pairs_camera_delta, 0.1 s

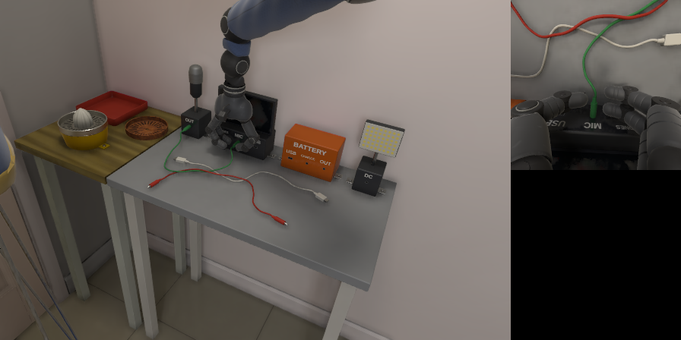R -70 -69 1106, -7 80 59, -91 -30 30, 24, tips 0 -24 159, 15 22 160, -15 22 160. Base. Camera 1415, 8 -82 -57

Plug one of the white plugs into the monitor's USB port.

position x=+0 y=+0 z=+0 grip=+3 thumb thumb_x=+0 thumb_y=-1 thumb_z=+0 index index_x=+0 index_y=+2 index_z=+0 middle middle_x=+0 middle_y=+1 middle_z=+0
